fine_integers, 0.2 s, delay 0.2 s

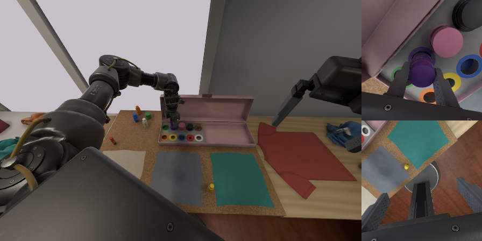R 371 -109 1280, 0 0 -100, 0 -100 0, 110. L 550 347 873, 0 0 -100, -52 -86 0, 37. Base. Head 30 47. Camera 119 40 1463, 59 34 -73, 50 -87 0
37101,-10862,127967,-31401,-8,-12,11000,54978,34667,87338,30231,-8447,45,3703,0,0,0,5246,8192

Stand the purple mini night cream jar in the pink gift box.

37098,-10888,127960,-31398,-7,-12,11000,55011,34653,87080,30244,-8442,59,3049,0,0,3,5235,8213
